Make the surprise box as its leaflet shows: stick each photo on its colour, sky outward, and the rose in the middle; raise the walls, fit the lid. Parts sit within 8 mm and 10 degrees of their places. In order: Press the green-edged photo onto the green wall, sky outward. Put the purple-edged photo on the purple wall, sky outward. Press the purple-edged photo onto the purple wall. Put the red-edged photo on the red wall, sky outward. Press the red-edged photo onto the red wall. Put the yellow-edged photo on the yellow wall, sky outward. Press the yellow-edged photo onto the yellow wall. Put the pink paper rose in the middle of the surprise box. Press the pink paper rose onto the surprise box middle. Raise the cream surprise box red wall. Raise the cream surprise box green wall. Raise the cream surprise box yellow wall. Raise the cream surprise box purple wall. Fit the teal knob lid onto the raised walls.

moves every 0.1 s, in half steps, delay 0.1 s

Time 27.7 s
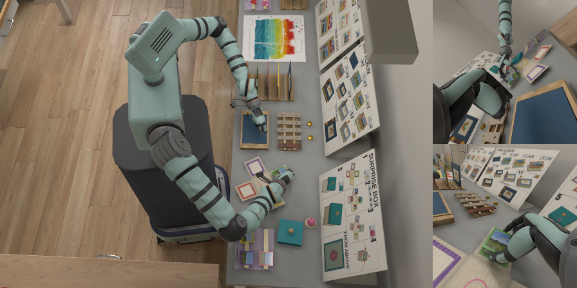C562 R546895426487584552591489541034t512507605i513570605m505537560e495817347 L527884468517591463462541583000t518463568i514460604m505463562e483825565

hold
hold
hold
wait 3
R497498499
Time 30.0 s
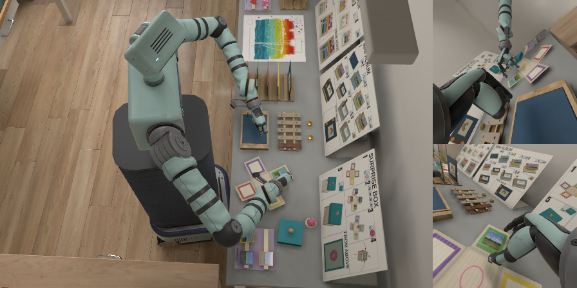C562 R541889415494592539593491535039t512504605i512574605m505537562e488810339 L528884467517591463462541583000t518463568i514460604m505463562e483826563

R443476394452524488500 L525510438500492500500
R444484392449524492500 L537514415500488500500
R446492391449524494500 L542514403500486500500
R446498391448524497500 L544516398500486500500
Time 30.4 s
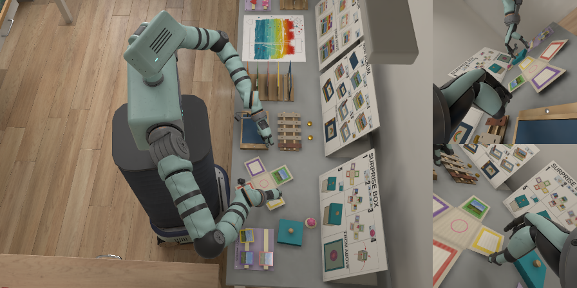C562 R531886394505600508597494522039t512504605i513574605m505537562e479803332 L534887452519591464456541580000t518463568i514460604m505463562e485834552

R447504392449524499500 L543516400501486497500
R447510392447524500500 L540514407501486497500
R447516392448524501500e487504498 L529510429499488498500
R451520399452524504500 L518506454499492498500
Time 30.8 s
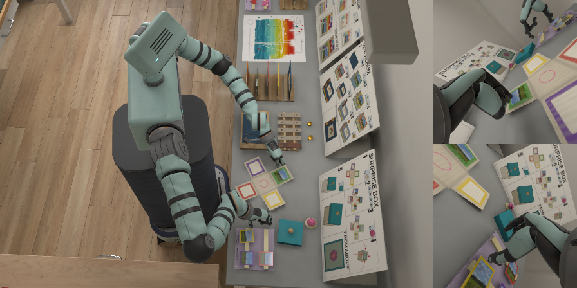C562 R520888368504595470600498506039t512504605i513574605m505537562e471798328 L544891431522591466449541576000t518463568i514460604m505463562e487843528

R463516425461518504500 L507502480
R473512451472512504500 L502498495
R485506477485506502500 L498498501500498500500
R494500494
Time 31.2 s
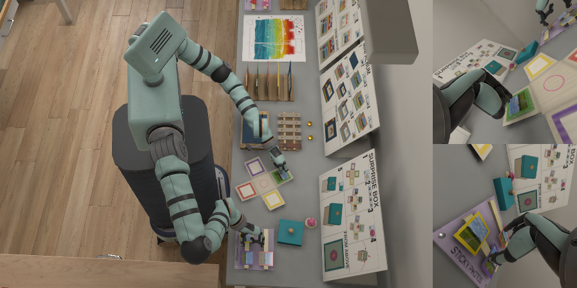C562 R513891353497585448600500494039t512504605i513574605m505537562e469801328 L546892427523591466447541574000t518463568i514460604m505463562e487844520

hold
L498496501
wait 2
L499496503
hold
L499496503
hold
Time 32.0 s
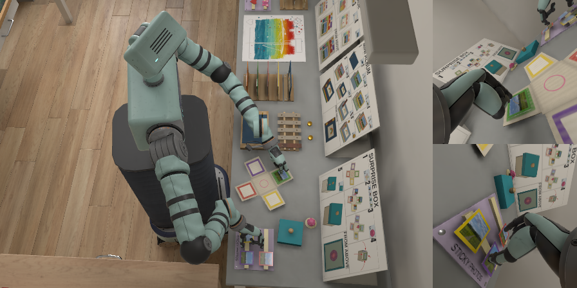C562 R513891352497585447600500494039t512504605i513574605m505537562e469801328 L546892427523591466447541574000t518463568i514460604m505463562e486844520

hold
R498510501 L498504501
R498522501500502500500 L499510503
R497522499 L499516503
R498514497 L499520503
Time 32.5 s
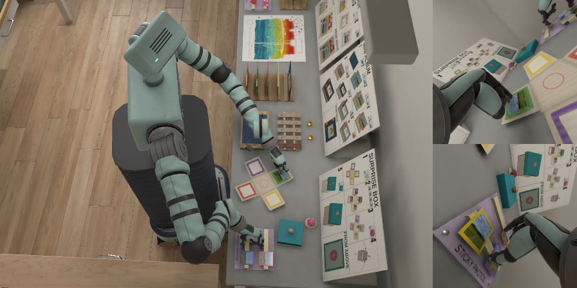C562 R513895352497585447600500493039t512504605i513574605m505537562e469805329 L546894427523591466447541574000t518463568i514460604m505463562e486844519

R499504489 L497518502
R497498483 L497514502
R496496489 L498508501
R496494493 L498504501
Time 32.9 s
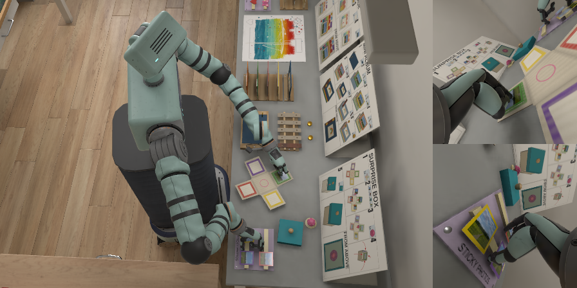C562 R513897349497585447600500493039t514504605i513574605m505537562e469804328 L546898428523591466447541574000t518463568i514460604m505463562e486844518

R499486498 L498504501i500499500
R497480499500498500500
R488482486500488500500 Li500501500
R476488470500480500500 Li500498501
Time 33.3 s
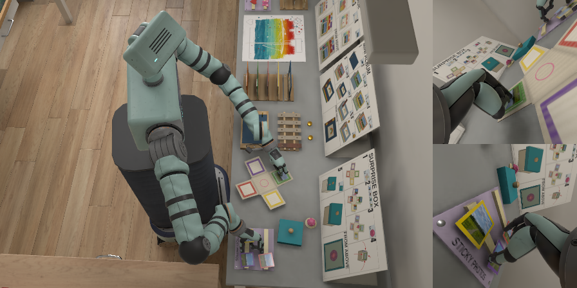C562 R512894349497585447600500494039t513504605i513574605m505537562e468802328 L546898428523591466447541574000t518463568i514460604m505463562e486844518

R472494466500480500500
R477498472500484500500 Li500500501
R487506484500490500500
R498510497
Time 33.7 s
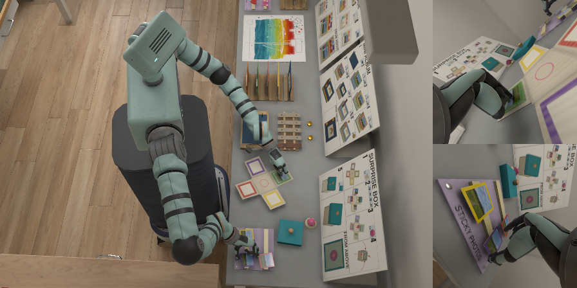C562 R508893342504585447600500508039t513504605i513574605m505537562e464794326 L546898428523591466447541574000t518463568i515460605m505463562e486844518

R500512500 L498504501
R498510501 Li500501500
R498504501
Li500502499
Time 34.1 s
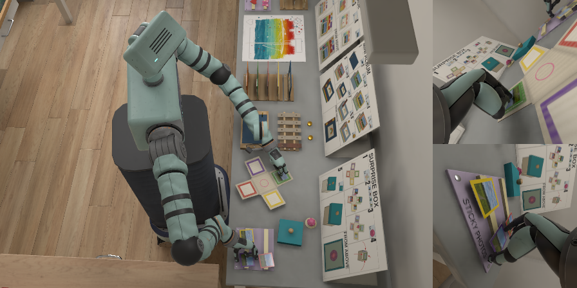C562 R507896341505585447600500510039t513504605i513574605m505537562e464796326 L546898428523591466447541574000t518463568i515460604m505463562e486844518

Li500501500
hold
Li500502499
Li500501500
R501498502500502500500t500504500i500496500
R501498502500504500500t500501500i500499500m500500499 Li500502499
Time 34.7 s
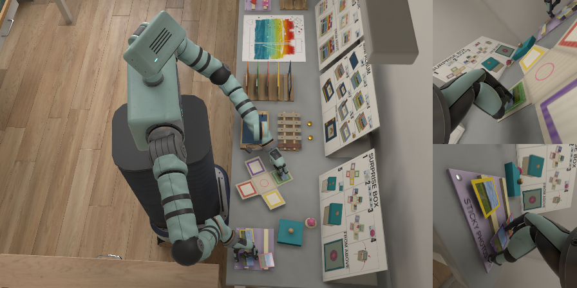C562 R507897341505585447600500509039t513504605i513574605m505537562e464796326 L546898427523591466447541574000t518463568i514460605m505463562e486844518

R500496500500504500500t500501500i500499500m500501500 Li500501499
Ri500499500m500500499
Li500499500
R499498503i501500500m500500501 Li499497501
Ri500499500m500499500 Li500501499
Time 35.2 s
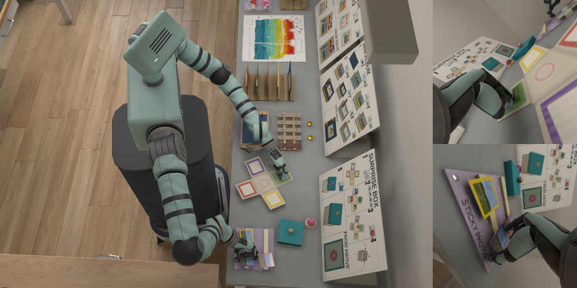C562 R508897341504585447600500507036t512506605i513572605m505537562e464797326 L546898427523591466447541574000t518463568i514459604m505463562e486844518

Rt500501500m500500501 Li499497501
Rt501500500 Li500503499
Ri500499500m500500499 Li501504499
Rt500501500m500501500 Li501505498
Ri500499500m500500499 Li501506498
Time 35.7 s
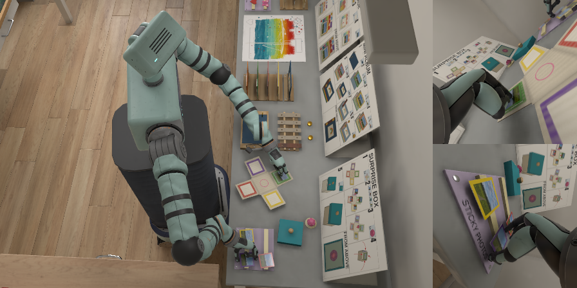C562 R508897341504585447600500507035t513506605i513571605m505537562e464797326 L546898427523591466447541574000t518463568i515460604m505463562e486844518

Ri500499500 Li501506497
Rt500501500m500500501 Li501504498
Ri500499500m500500501 Li501505498
R498496501m500500499 Li501504498
Li501509496
Li501507497
Ri500499500 Li502510495
Li502508497
Li502511495
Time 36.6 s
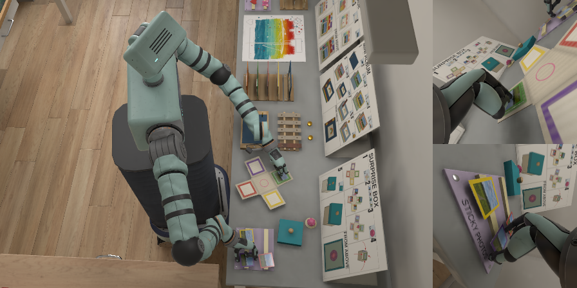C562 R508897341504585447600500507034t513507605i513570605m505537561e464797326 L546898427523591466447541574000t518463568i515461604m505463562e486844518

Li501509496
R498496501 L497500502i501512494
R498494501 L497490504i501510495
R498486505 L494478510
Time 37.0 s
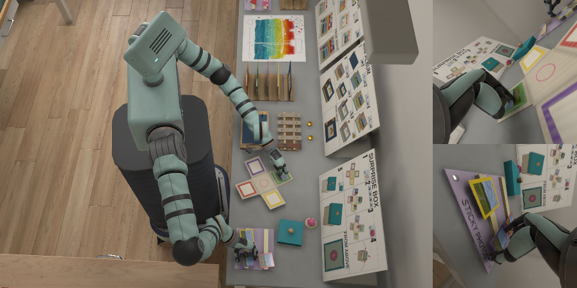C562 R508897341504585447600500507034t513507605i513570605m505537561e464797326 L546898427523591466447541574000t518463568i516466602m505463562e486844518

R499478510500496500500 L488464520502502499500i500499501
R499472528499484498500 L479460544500506500500i499494503
R502468556501468497500 L468464573499510498500i499494503
R505470582501454497500e507490501 L457470595500512500500i499496502
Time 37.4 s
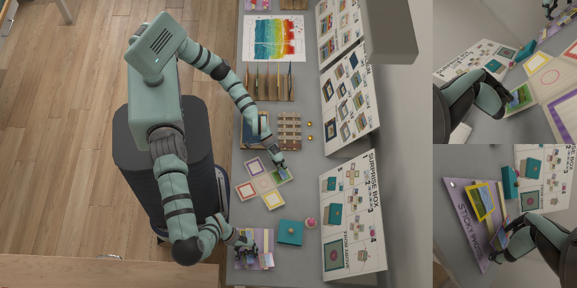C562 R508893344507585447599499513034t513507605i513570605m505537561e464794326 L544892432523591467448540575000t517464568i516466602m505463562e486844526

R507474599501442497500e514498504 L451476605498514501500i499495502
R509478610503434496500 L449480606498516501500i499497501
R508484612503432496500 L452480603499516503500
R508488612503432496500 L458480588499514503500
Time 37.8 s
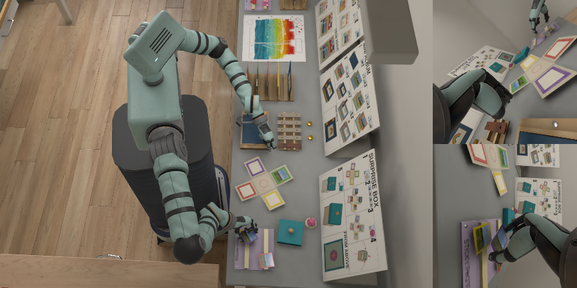C562 R510888365529585456586497551034t513507605i513570605m505537561e466793326 L534887454521591464456541580000t517463568i515461604m505463562e483837551

R510492611505432497500 L469484563501510502500
R511496611505432497500e537520513 L482490538501506502500
R511498611505432497500e547522519 L493494516
R512502612506432499500e554524523
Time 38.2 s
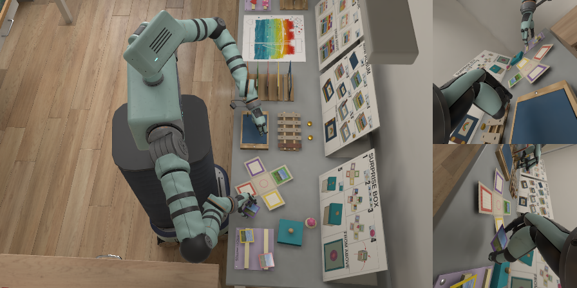C562 R513886390548584477550494586034t513507605i513570605m505537561e471797328 L527884468517591463462541583000t518463568i515460604m505463562e482826564

R512504612504432500500e563526531
R512508612504432500500e576526542
R515510613505432502500
R513514605504436503500
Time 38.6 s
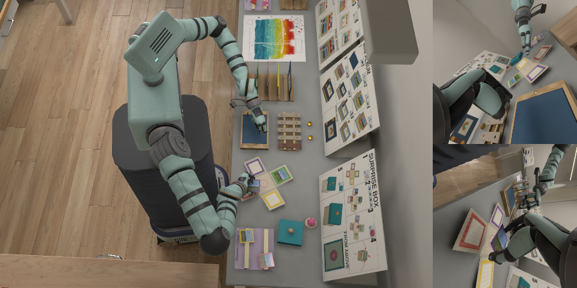C562 R516888415554584507502491600034t513507605i513570605m505537561e485803335 L527884468517591463462540583000t518463568i515460604m505463562e483825565

R511518590504446503500
R508522564503460501500 L498498501
R503524535502478499500
R499522514500492500500
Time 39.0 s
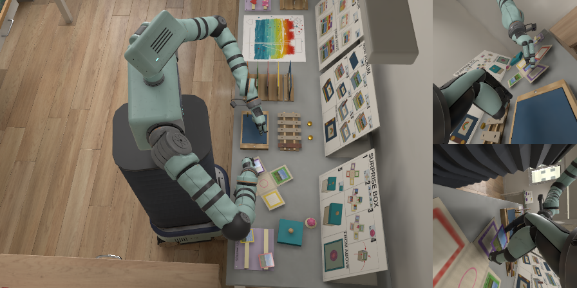C562 R519893434546584529463488592034t513507605i513570605m505537561e499809347 L527884468517591463462540583000t518463568i515460604m505463562e483825565

R497512504
R498504501
R500500500500500500500
hold
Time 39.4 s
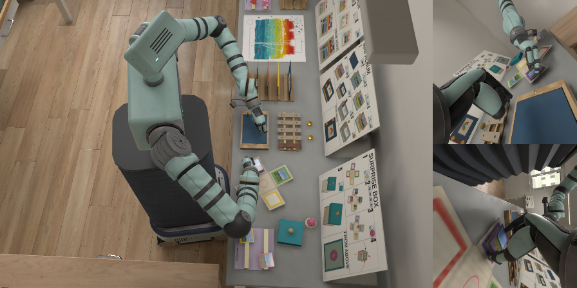C562 R519896436544584531460488591034t513507605i513570605m505537561e499813349 L527884468517591463462540583000t518463568i515460604m505463562e483825565

R498498501
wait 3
L497498499
hold
L497498499
hold
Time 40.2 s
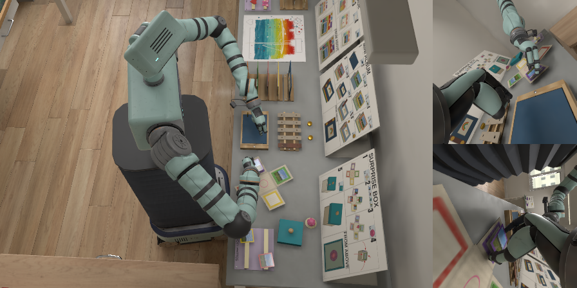C562 R519896436544584531460488591034t513507605i513570605m505537561e499813349 L527884468517591463462540583000t518463568i515460604m505463562e483825565

hold
Ri500499500
Ri500501500
Rt500498500i500503500m500500501
Rt500497500i500504500
hold
Ri500502500m500500501
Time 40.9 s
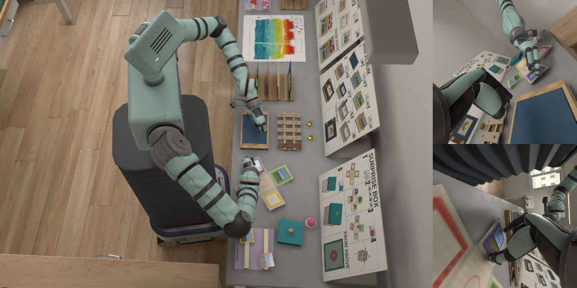C562 R519896436544584531460488591038t513505605i513573605m505537562e499813349 L527884468517591463462540583000t518463568i515460604m505463562e483825565

R498496501
R498490501
R498484497500502500500
R499476482500510500500
R499470462500522500500
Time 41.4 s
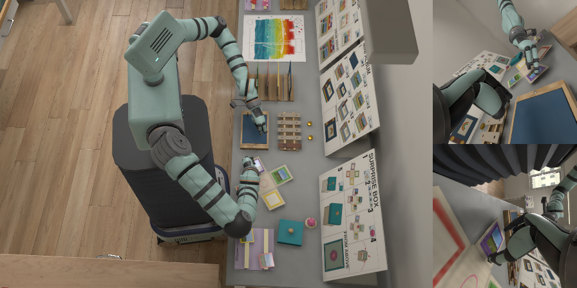C562 R519895436544584530460488591039t513504605i513574605m505537562e499812348 L527884468517591463462540583000t518463568i515460604m505463562e483825565

R501470433497538499500
R502472409497552499500
R501478396497560499500e431468447
R505482390495564498500e433468455 L495498496
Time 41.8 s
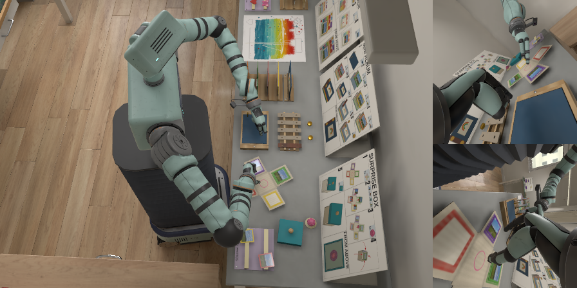C562 R520889422551585516486489598039t513504605i513574605m505537562e490805338 L527884468517591463462540583000t518463568i515460604m505463562e483825565

R507486390495564498500e438472463 L494504481
R507492389496564500500e445474471 L489510460
R507494390496566500500e456476479 L483514432
R507498389496566500500e463480484 L475518411
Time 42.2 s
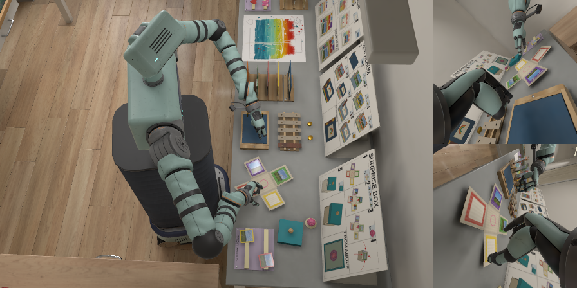C562 R522886397551585489533493594039t513504605i513574605m505537562e477798330 L526885463516591463462540583000t518463568i515460604m505463562e482829561

R507502389497564502500e474484490 L474522404
R508504388497564502500 L474522409499498498500
R511506388495566503500 L480514431
R509508389495566503500 L486508458
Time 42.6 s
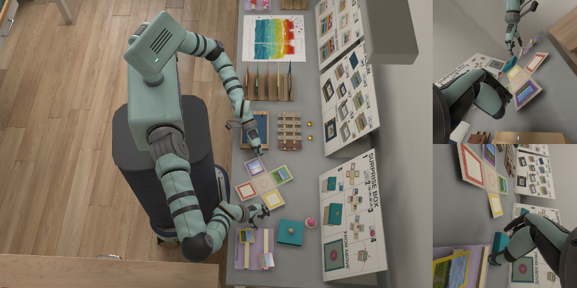C562 R523887371538585464573495568039t513504605i513574605m505537562e470793327 L521891443517591463462540583000t518463568i515460604m505463562e479844545

R509510394497562502500 L492504482
R509510401497558502500
R506506425497546502500
R503504452498530501500e511500503
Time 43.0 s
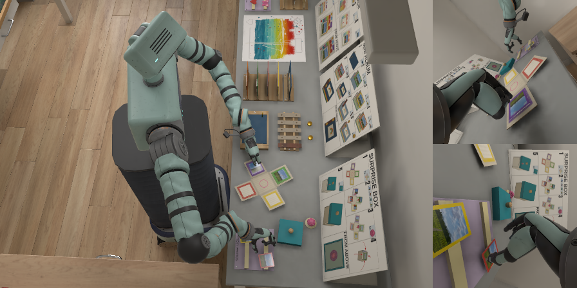C562 R525890347516585450596499528039t513504605i513574605m505537562e469793327 L520892437517591463461541583000t518463568i515460604m505463562e477847540

R501500477498514501500e505500502
R501498493e503502501
R498498501500502500500
hold
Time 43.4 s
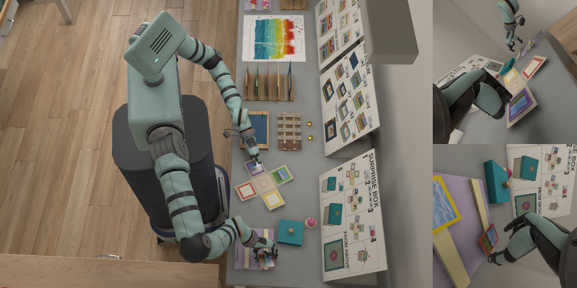C562 R525891340508585448599500514039t513504605i513574605m505537562e470793327 L520892437517591463461541583000t518463568i515460604m505463562e477847540

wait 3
L499498503
hold
hold
L498496501
hold
R498498501 L498500501
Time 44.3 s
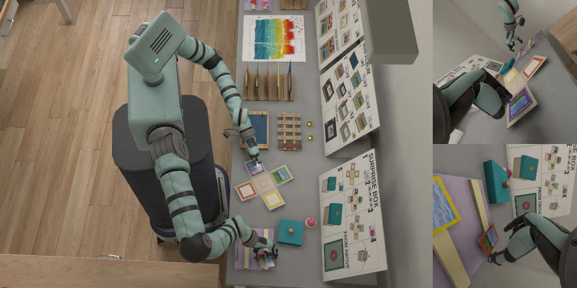C562 R525891340508585448599500514039t513504605i513574605m505537562e470793327 L520892438517591463461541583000t518463568i515460604m505463562e477847540

R498502501 L497506502
R498510501 L497512504
R497516502 L499518503
R497518502 L499522503
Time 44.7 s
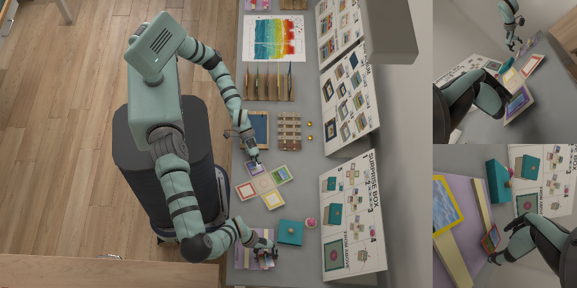C562 R525893340508585448599500514039t513504605i513574605m505537562e470794327 L520895438517591463462541583000t518463568i515460604m505463562e477848540

R498516501 L497518502
R500510500 L497512502
R499504503 L498506501
R497500502 L499504503i500499500
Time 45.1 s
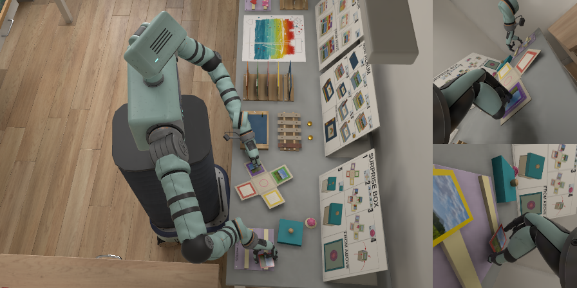C562 R525897340508585448599500514039t513504605i513574605m505537562e471798328 L520898438517591463461541583000t518463568i515460604m505463562e476848538

hold
R500498500
hold
Li500501500
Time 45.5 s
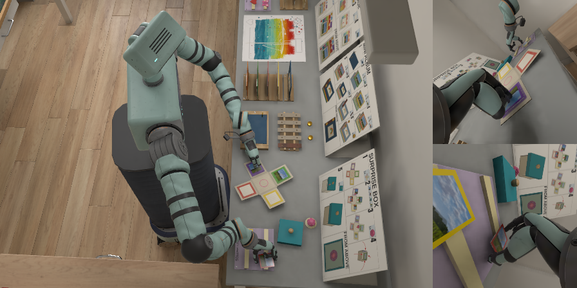C562 R525897340508585448599500514039t513504605i513574605m505537562e471798328 L520898438517591462462541583000t518463568i514459604m505463562e476848538

Rt500504500i500496500
Li500502500
Rt500500499i500499500 Li500501500
Rt500501500i500499500m500500499 Li500500499
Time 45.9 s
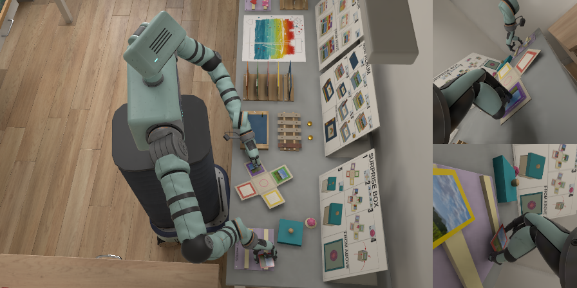C562 R525897340508585448599500514034t513507605i513571605m505537562e471798328 L520898438517591462462541583000t518463568i515460604m505463562e476848538

Rm500500501 Li500499500
Rm500500499 Li500501500
Rt500501500i500499500 Li499496501
Rm500500499 Li500498501
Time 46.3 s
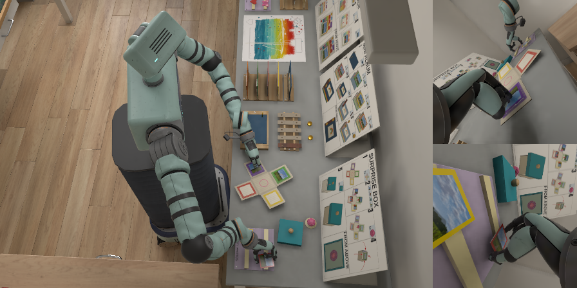C562 R525897340508585448599500514034t513507605i513571605m505537562e471798328 L520898438517591462462541583000t518463568i514460605m505463562e476848538

Li500499500
Rt500501500i500499500 Li500498501
Li499500500
Rm500500499 Li500499500
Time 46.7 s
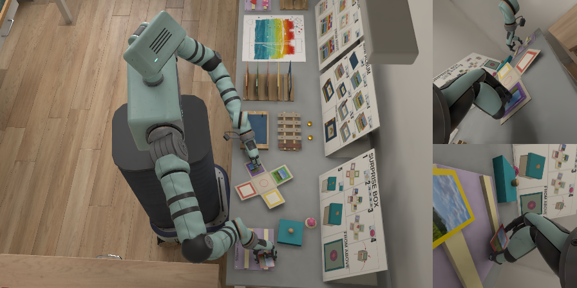C562 R525897340508585448599500514034t513507604i513571605m505537561e471798328 L520898438517591462462541583000t518463568i515459605m505463562e476848538

Li500501499
Li500502499
Li499498501
Li499497501
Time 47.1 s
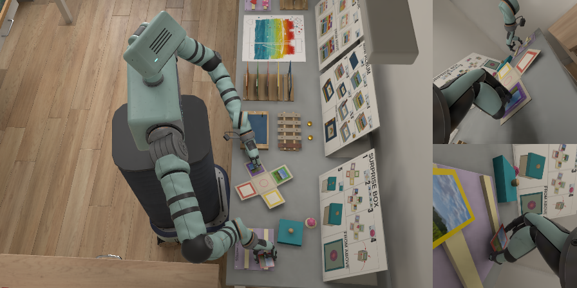C562 R525897340508585448599500514034t513507605i513571605m505537561e471798328 L520898438517591462462541583000t518463568i514460604m505463562e476848538

Li500499500
Li500502499
hold
Li500501499
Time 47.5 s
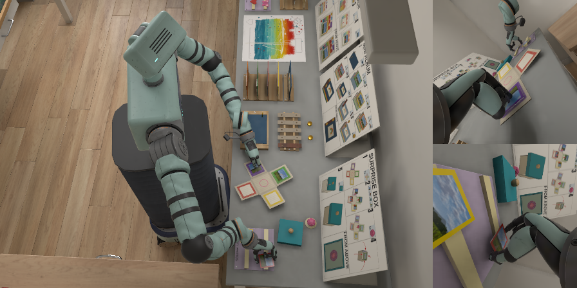C562 R525897340508585448599500514034t513507605i513571605m505537561e471798328 L520898438517591463461541583000t518463568i515460604m505463562e476848538

Li500501499
Re492502498
Re477516497
Re465524494
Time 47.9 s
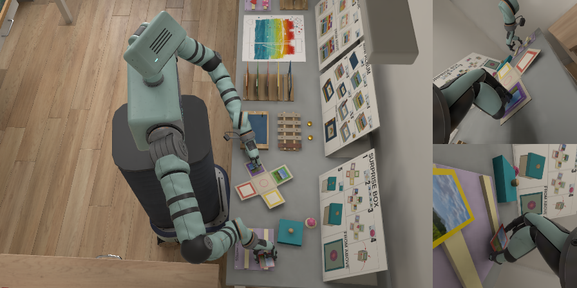C562 R526897340508585448599500514034t513507605i513571605m505537561e470798328 L520898438517591463461541583000t518463568i515461604m505463562e476848538

Re460526495
Re460530497
Ri500499500e458530498
Re457534501
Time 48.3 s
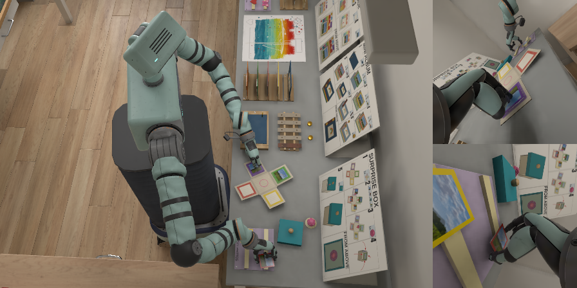C562 R525897340507585448599500514034t513507605i513571605m505537561e460805327 L520898438517591463461541583000t518463568i515461604m505463562e476848538

Re452538504
Re459532505 L497498502
R498492501 L497488502
R497486504499496498500 L500476509
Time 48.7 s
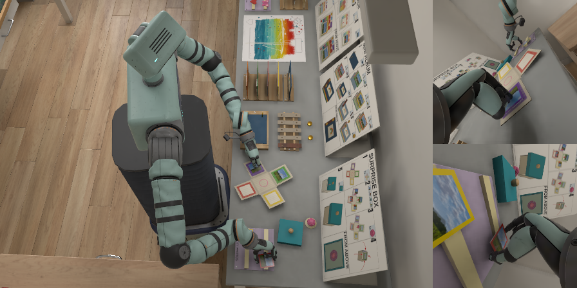C562 R525897340507585448599500514034t513507605i513570605m505537561e453811327 L519898438517591463461541583000t517463568i515462604m505463562e476848538

R498476508499492498500 L504462519
R494472517500478500500 L509458541i500499500
R486472533500456500500 L516460574i500499500
R483474544501438497500 L521466596i500499500
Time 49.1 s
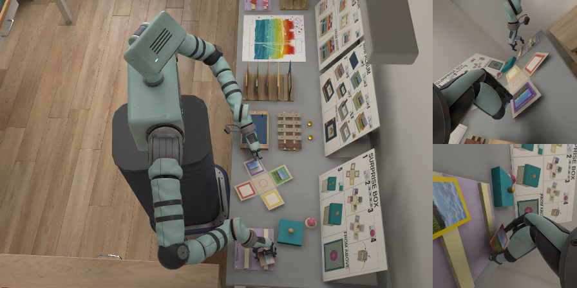C562 R525892343514585449596500527034t513507605i513570605m505537561e452806326 L521891444517591463461541583000t517463568i515463603m505463562e478845544

R482478554503424496500 L525468605500502500500i500499500
R481482556503418498500 L521472596
R481484556503416498500 L516478569
R481488556503414498500 L508488539
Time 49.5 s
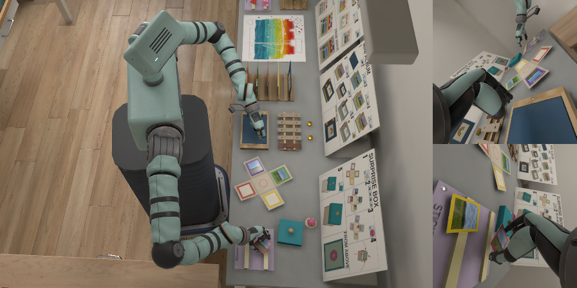C562 R522887357544585470561497579034t513507605i513570605m505537561e448796324 L527884466517591463462541583000t517463568i515463603m505463562e482827563

R479492553503414501500i500499500 L503494517
R481494547503416501500 L498496505
R484494550503416501500
R487494555504416500500
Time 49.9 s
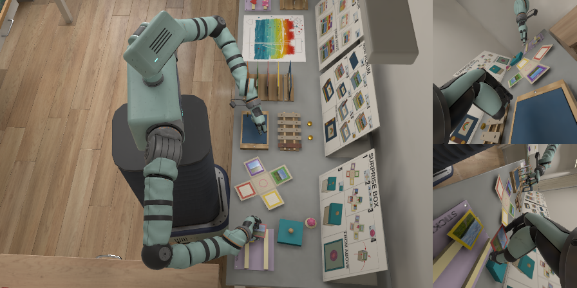C562 R518886369553585503501495600034t513507605i513570605m505537561e442807326 L527884468517591463462541583000t517463568i515463603m505463562e482825565

R488496557504416500500
R490498556504416503500
R490498556502416503500
R491498558502416503500
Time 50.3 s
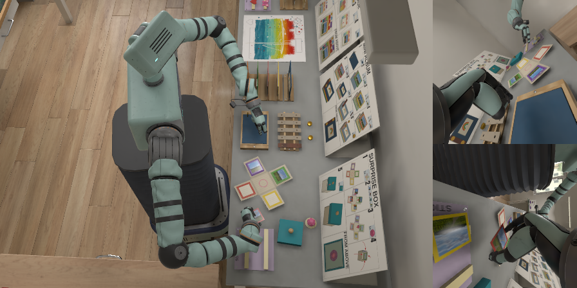C562 R516887380543585532449493586034t513507605i513570605m505537561e452810327 L527884468517591463462540583000t517463568i515463603m505463562e482825565

R489500559502416503500
R492502559502414503500
R493504561500414504500
R493506561500416504500
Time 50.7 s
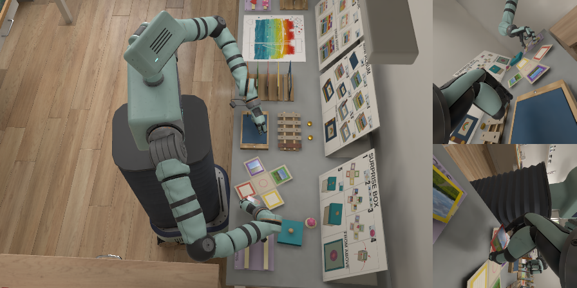C562 R513888393514584552408491539034t513507605i513570605m505537561e472815333 L527884468517591463462540583000t517463568i515463603m505463562e482825565

R493508561499416503500
R493510561497420504500
R492514555497428504500
R494518542498444501500
